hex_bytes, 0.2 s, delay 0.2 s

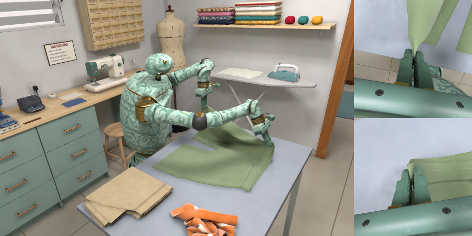R 445 691 1084, 41 85 -32, -63 1 -78, 6. L 135 582 1359, 4 100 -3, -62 0 -78, 5. Base. Camera 1598, -2 43 90, 100 5 0

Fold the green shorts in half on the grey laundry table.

800800800800800800EF5800800800800800800EFD800800800
